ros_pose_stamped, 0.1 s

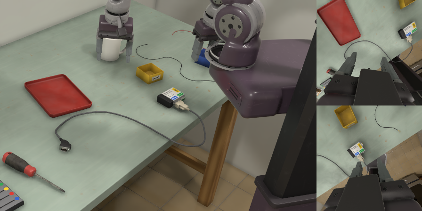R 378 94 181, 9 3 -99, 16 -99 -2, 45. L 339 408 216, 6 -5 -100, -29 -96 3, 74. Camera -960 841 986, 75 -35 -56, -33 -93 15
right_pose: {position: {x: 0.3777, y: 0.0938, z: 0.1815}, orientation: {x: -0.995, y: -0.081, z: -0.048, w: 0.013}}
right_gripper: {position: 0.0454}
left_pose: {position: {x: 0.3389, y: 0.4077, z: 0.2161}, orientation: {x: 0.989, y: -0.146, z: 0.031, w: 0.020}}
left_gripper: {position: 0.0740}

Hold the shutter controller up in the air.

right_pose: {position: {x: 0.3621, y: 0.1022, z: 0.1765}, orientation: {x: -0.989, y: -0.124, z: -0.075, w: 0.017}}
left_pose: {position: {x: 0.3427, y: 0.3690, z: 0.1868}, orientation: {x: 0.974, y: -0.219, z: 0.052, w: 0.027}}
